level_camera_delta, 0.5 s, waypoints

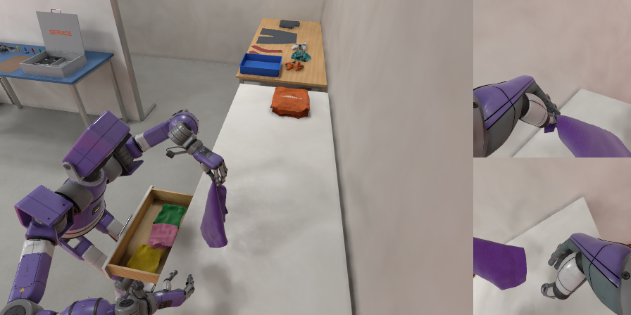R -179 985 472, 15 37 92, 94 23 -24, 38, tips 15 20 124, 21 73 125, 4 74 125, -13 74 122. L -56 738 709, 30 94 -17, -81 34 48, 0, tips 14 -43 125, 22 -51 126, 7 -53 127, -12 -47 122. Base. Camera 1956, 1 66 75, 100 -2 0

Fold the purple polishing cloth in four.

R500500501500500500501t500500500i500500500m500500500r500500500 L500500501t505463479i496524488m498514493r500500500 B477574531
